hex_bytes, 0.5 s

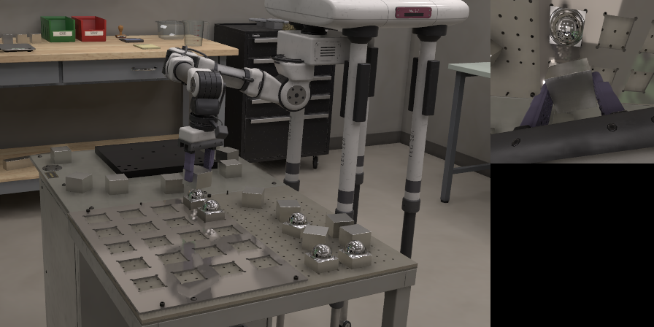R -96 521 1622, -8 100 1, -68 -4 -73, 51. Base. Camera 619, 1 29 96, 100 -4 0

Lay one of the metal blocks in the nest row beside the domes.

5AFA71A0380A7B4BDE9F6800800800
